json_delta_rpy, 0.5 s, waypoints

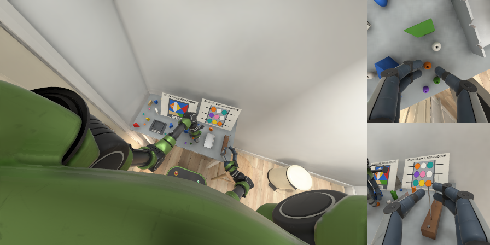R 391 -207 102, 94 34 2, 34 -94 -1, 14, tips 0 -16 146, 12 16 146, -12 16 146. L 415 49 31, 0 0 -100, -64 -77 0, 24, tips 0 21 146, 12 -20 147, -12 -20 147. Base. Camera 91 19 957, 42 14 -90, 32 -95 0

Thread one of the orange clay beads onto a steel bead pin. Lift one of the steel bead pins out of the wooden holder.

{"right": {"position": {"x": 0.5, "y": -0.4, "z": -0.9}, "grip": 0.00, "thumb": {"thumb_x": 0.0, "thumb_y": 9.2, "thumb_z": 0.0}, "index": {"index_x": 0.0, "index_y": -9.1, "index_z": 0.1}, "middle": {"middle_x": 0.0, "middle_y": -9.1, "middle_z": 0.1}}, "left": {"position": {"x": 0.1, "y": 0.2, "z": -15.1}, "rotation": {"roll": 0.0, "pitch": -0.1, "yaw": 0.0}, "grip": 0.00, "thumb": {"thumb_x": 0.0, "thumb_y": -9.2, "thumb_z": 0.0}, "index": {"index_x": 0.0, "index_y": 9.0, "index_z": 0.0}, "middle": {"middle_x": 0.0, "middle_y": 9.1, "middle_z": 0.0}}}
